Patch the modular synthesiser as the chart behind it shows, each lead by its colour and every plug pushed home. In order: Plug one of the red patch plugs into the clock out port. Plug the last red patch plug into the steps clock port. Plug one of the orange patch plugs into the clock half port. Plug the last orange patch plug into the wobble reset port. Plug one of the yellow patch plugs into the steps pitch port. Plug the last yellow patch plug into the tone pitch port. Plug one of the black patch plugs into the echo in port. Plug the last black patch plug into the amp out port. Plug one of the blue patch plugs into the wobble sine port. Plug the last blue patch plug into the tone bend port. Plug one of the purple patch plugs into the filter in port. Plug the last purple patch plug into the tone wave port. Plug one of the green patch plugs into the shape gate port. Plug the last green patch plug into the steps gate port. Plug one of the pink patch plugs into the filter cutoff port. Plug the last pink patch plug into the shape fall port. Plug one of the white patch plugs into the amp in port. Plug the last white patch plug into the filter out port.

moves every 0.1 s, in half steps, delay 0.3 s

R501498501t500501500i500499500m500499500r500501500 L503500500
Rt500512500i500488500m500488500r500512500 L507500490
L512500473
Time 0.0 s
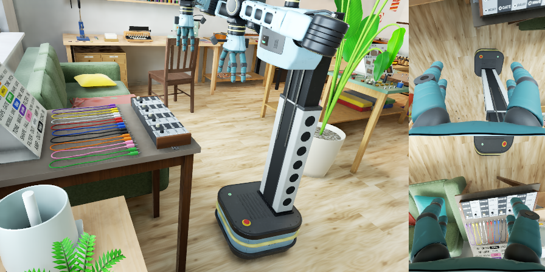C527 R481550574500600500530500405111t519434631i519566631m481566631r481434631e508507645 L529558493500600500470500595112t519566631i519434631m481434631r481566631e581515438

Rt500511499i500489499m500489499r500511499 L517498453
Rt500511499i500490499m500490499r500510499 L522498438
Rt500512500i500489500m500489500r500511500 L526498428
R503498500t500513500i500488500m500488500r500512500 L528500423
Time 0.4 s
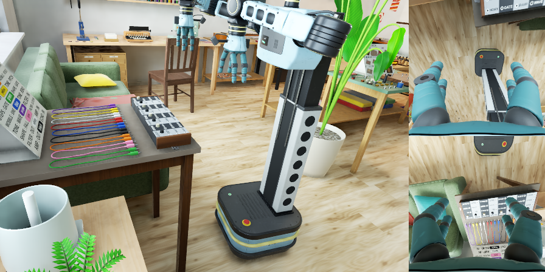C527 R481550574500600500530500405094t519445631i519556632m481556632r481444632e508507645 L530558490500600500470500595112t519566631i519434631m481434631r481566631e583515437

R503496500t500513500i500488500m500488500r500512500 L528498420
Rt500512500i500488500m500488500r500512500 L528498417
Rt500512500i500488500m500488500r500512500 L529498415
R501496501t500512500i500488500m500488500r500512500 L529500415
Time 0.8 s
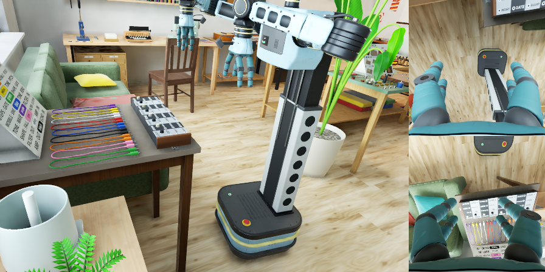C527 R481550574500600500530500405067t519460631i519543631m481543631r481457631e508507645 L533558478499600500470499595112t519566631i519434631m481434631r481566631e593516434

Rt500512500i500488500m500488500r500512500 L528500420
Rt500511500i500488500m500488500r500512500 L525500423
R503498503t500505500i500489500m500489500r500511500 L523498431
Rt500503500i500494500m500494500r500506500 L522498438
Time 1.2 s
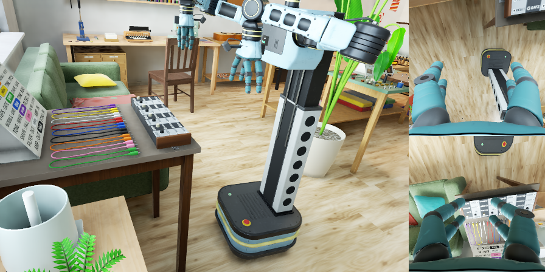C527 R481549574500600500530500405038t519475631i519530631m481530631r481470631e508507645 L538558464500600500470499595112t519566631i519434631m481434631r481566631e606517434

Ri500499500m500499500r500501500 L517498456
Rt500508497i500490496m500490496r500510496
Rt500501499i500497499m500497499r500503499 L505500491
Rt500506498i500489496m500489496r500511496
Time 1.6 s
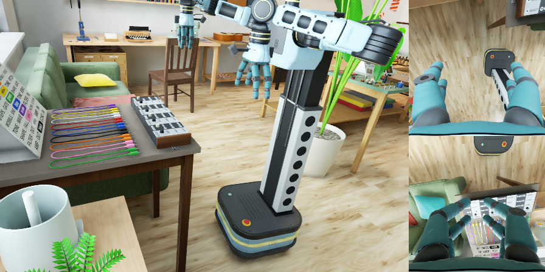C527 R481549574500600500530500405020t519482631i519519631m481519631r481481631e508507645 L542558452500600500470500595112t519566631i519434631m481434631r481566631e614517434

Rt500497502i500502502m500502502r500498502
Ri500503502m500503502r500497502
hold
hold
